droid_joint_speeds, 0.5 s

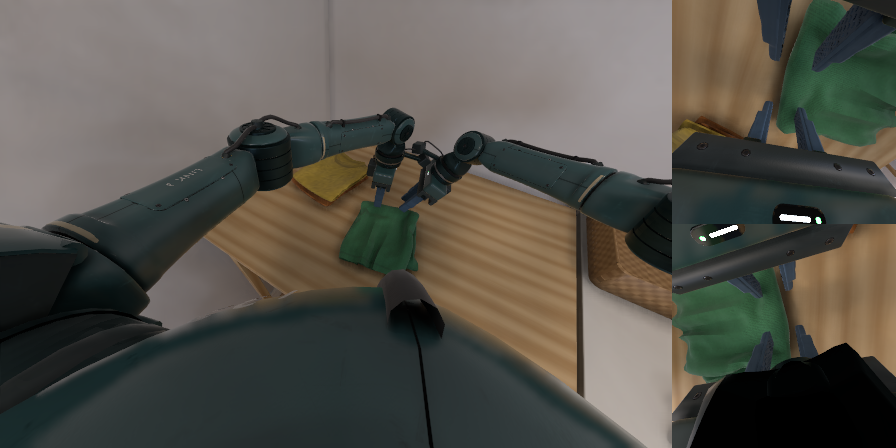R joints 79 24 -96 64 110 -61 -52, 564 -65 816, -2 46 -89, 99 -9 -7, 32. L joints 78 -2 -90 41 84 -84 -51, 567 8 811, -6 1 -100, -100 8 6, 32. Torso joints 356. Base. Head 14 53. Camera 102 18 1276, 59 15 -79, 25 -97 0

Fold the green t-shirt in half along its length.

[0.19, 0.09, -0.06, 0.22, -0.10, 0.12, 0.12, 0.71, 0.15, 0.14, 0.00, 0.34, -0.09, 0.06, 0.21, 0.71, 0.000, 0.000, 0.000, 0.000, 0.00, 0.00]
